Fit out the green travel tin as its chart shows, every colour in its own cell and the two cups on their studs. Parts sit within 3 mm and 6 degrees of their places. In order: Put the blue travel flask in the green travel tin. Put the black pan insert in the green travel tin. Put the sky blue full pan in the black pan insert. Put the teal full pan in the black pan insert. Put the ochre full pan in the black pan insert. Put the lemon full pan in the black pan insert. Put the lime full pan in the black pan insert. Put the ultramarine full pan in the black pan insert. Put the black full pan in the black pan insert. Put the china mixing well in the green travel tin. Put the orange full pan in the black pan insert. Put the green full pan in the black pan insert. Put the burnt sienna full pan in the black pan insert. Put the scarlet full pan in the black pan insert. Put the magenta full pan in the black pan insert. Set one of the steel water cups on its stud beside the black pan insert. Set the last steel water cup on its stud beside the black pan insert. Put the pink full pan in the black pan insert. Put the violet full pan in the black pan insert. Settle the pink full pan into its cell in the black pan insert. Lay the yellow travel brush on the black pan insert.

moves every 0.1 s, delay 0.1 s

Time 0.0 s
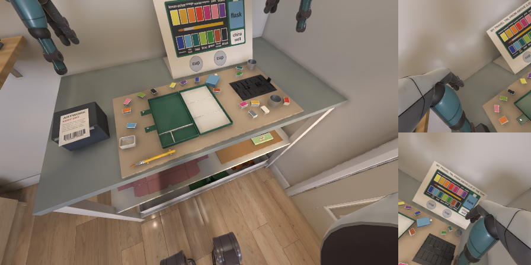C556 R557538373500600501469499595119t521486652i530630654m506630655e651477270 L414547338500600500531500405119t522514652i530370654m506370654e342534239

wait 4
R500501500e500496501 L500501500e500497498
Re500494501 Le500496497
Re500493501 Le500495497
Re500494501 Le500496497
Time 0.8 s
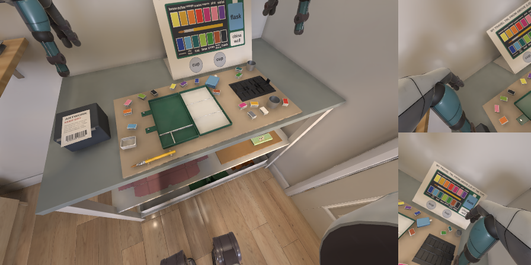C556 R557540374500600501469499595119t521486652i530630654m506630655e650478271 L414549338500600500531500405119t522514652i530370654m506370654e342535239

Re500493501 Le500495496
Re500491501 Le500494496
Re500490502 Le500493496
Re500490502 Le500492495
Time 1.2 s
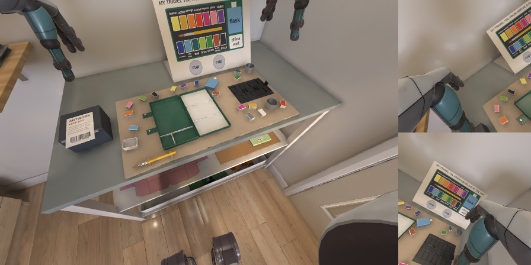C556 R556544375500600501469499595119t521486652i530630654m506630655e650478272 L413552339500600500531500405119t522514652i530370654m506370654e342537239

Re500489502 Le500492495
R500501500e500488502 Le500491495
Re500487502 L500501500e500491495
Re500487503 Le500490495
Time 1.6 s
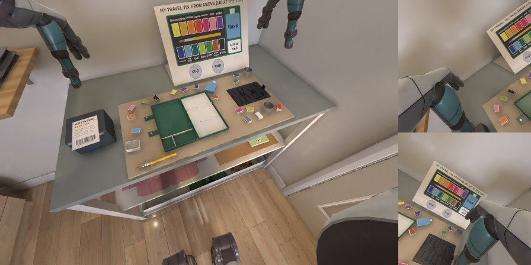C556 R556551377500600501469499595119t521486652i530630654m506630655e650480275 L413559341500600500531500405119t522514652i530370654m506370654e341540238

Re500486503 Le500489495
Re499486503 Le500489495
R500501500e499486503 Le500489495
Re500486504 Le500489495
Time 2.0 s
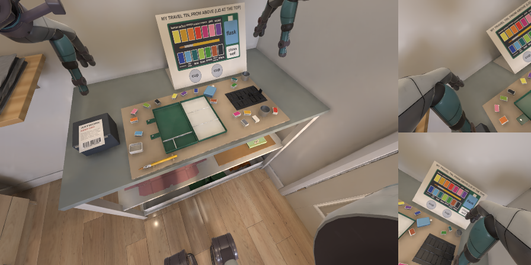C556 R555558378500600501469499595119t521486652i530630654m506630655e649482277 L412567342500600500531500405119t522514652i530370654m506370654e341543238

Re500484504 Le501487494
Re499483505 L500501500e501486494
Re498482505 Le501486494
Re498483505 Le501486494
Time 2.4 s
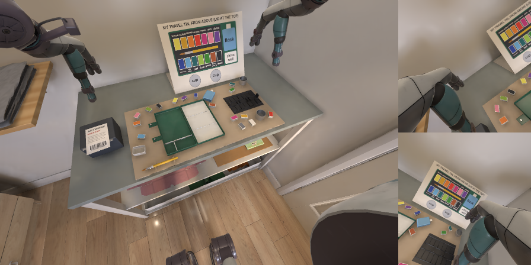C556 R555567380500600501469499595119t521486652i530630654m506630655e648484281 L412576344500600500531500405119t522514652i530370654m506370654e341546238

Re498483505 Le501486494
Re498484505 Le501486494
R501500500e498484505 Le502487495
Re498484506 Le502486495
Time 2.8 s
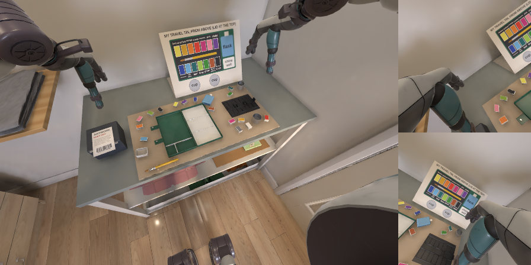C556 R554576383500600501469499595119t521486652i530630654m506630655e646486286 L411585347500600500531500405119t522514652i530370654m506370654e340550238

Re497482507 Le502484494
Re496481507 Le502483494
Re496483507 L500501500e503484494
Re496483507 Le503483494
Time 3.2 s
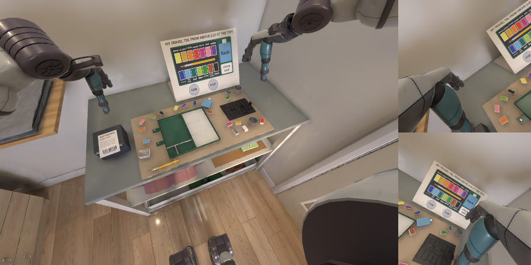C556 R553587386500600501468499595119t521486652i530630654m506630655e643489292 L410595350500600500531500405119t522514652i530370654m506370654e340553239

Re496482507 Le504482494
Re495481507 Le504481494
Re494482507 Le505481494
Re494484506 Le505482494
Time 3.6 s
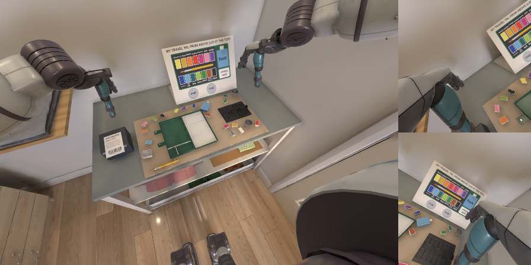C556 R551598391500600500468500595119t521486652i530630654m506630655e640492300 L408606355500600500531500405119t522514652i530370654m506370654e340557242

R501500500e495486505 Le505483495
R501500500e495488504 Le505485495
R501499500500501500500e495488503 L500499500e505486495
Re495489503 Le505486495
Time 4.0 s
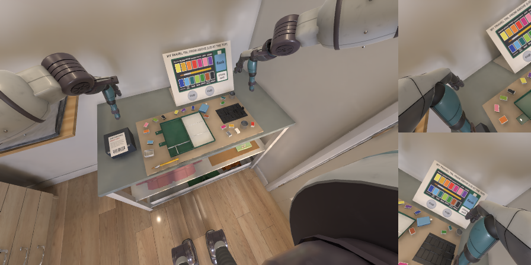C556 R549607397500600500468500595119t521486652i530630654m506630655e635495308 L406616361500600499531499405119t522514652i530370654m506370654e340559246

Re495490502 Le505487495
R500499499e496491501 L499499500e505489496
R500499500501500500500e496492500 Le505490496
R500499500e496493500 L500499500e504491497
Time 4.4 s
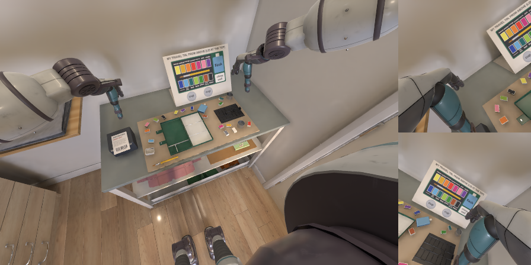C556 R547614402500600500469500595119t521486652i530630654m506630655e631497315 L404622367500600499531499405119t522514652i530370654m506370654e341561250

Re497494499 Le504492497
R501499500
R501498500e499496499 L500497500e503494497
Re498496499 L500499499e502495498
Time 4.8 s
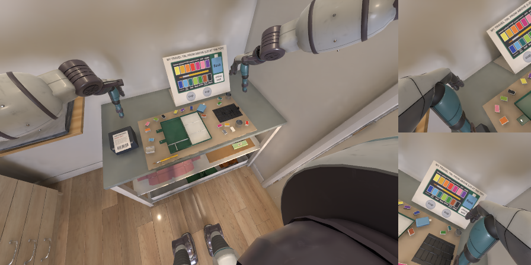C556 R546617406500600501469499595119t521486652i530630654m506630655e628498320 L403626370500600500531499405119t522514652i530370654m506370654e341561252

R499494501 L499494501e502494498
R500500499 L500501499
hold
R500498501
